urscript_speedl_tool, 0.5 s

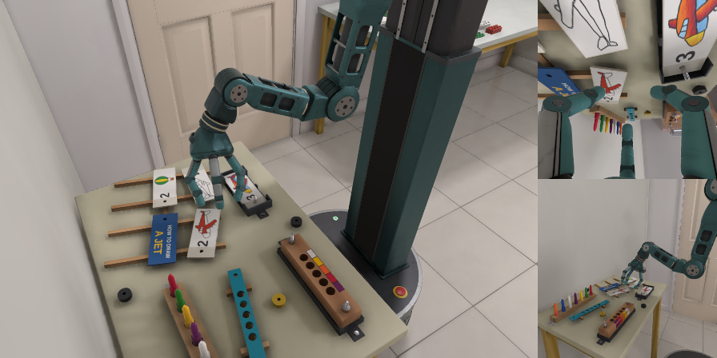R -116 611 628, 12 81 -57, 93 -30 -23, 75, tips 0 -46 152, 40 23 152, -40 23 152. Base. Camera 678, -1 66 75, 100 1 0

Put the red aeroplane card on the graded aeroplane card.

speedl(in_tool([-0.090, -0.027, 0.044, 0.19, -0.17, 0.29]), a=5)
rq_move(126)
set_thumb([0.000, 0.000, 0.000])
set_index([0.000, 0.000, 0.000])
set_middle([0.000, 0.000, 0.000])
set_base([0.000, 0.000, 0.000])
